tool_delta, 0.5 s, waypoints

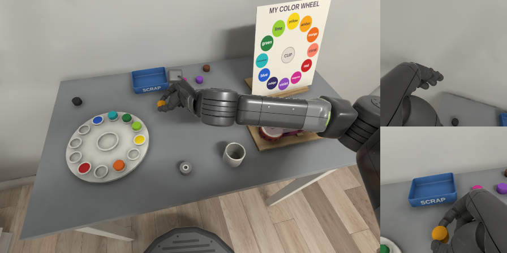R -76 406 363, -71 70 8, 11 0 99, 9, tips 15 30 124, 16 64 124, 7 44 65, -10 41 58, -21 40 52. L -398 158 280, 52 70 49, 69 0 -73, 96, tips 15 12 123, 21 -106 124, 4 -106 125, -13 -107 122, -28 -104 102. Base. Camera 456, 1 82 57, 100 -1 0

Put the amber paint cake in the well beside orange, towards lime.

R534385519519500481491t501512497i501490497m500501498r500500499l500500499 L500500500500500500500
